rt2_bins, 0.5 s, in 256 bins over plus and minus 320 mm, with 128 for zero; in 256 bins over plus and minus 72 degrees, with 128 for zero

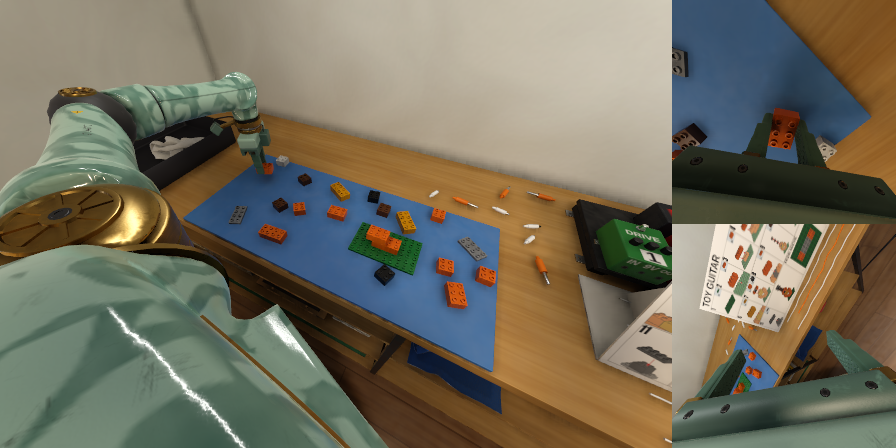R 385 -378 298, 64 19 -74, -36 -78 -51, 110. L 397 653 53, 1 1 -100, 67 75 1, 31. Base. Head 47 49. Camera 165 58 464, 44 48 -76, 74 -68 0

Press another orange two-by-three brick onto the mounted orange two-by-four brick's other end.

0 128 128 128 128 128 128 0 138 71 136 128 128 109 207 128 128 128 128 128
